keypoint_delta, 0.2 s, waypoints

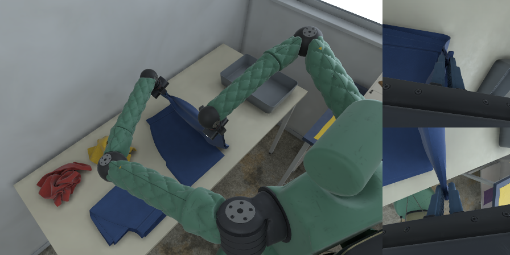R 128 972 682, 30 90 30, 64 -43 64, 10. L -153 1083 1022, 30 91 30, 64 -42 64, 7. Base. Camera 1219, 0 81 59, 100 1 0

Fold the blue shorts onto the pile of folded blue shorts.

R471515470510495511503497505 L483509483509493509504499504 B500500500
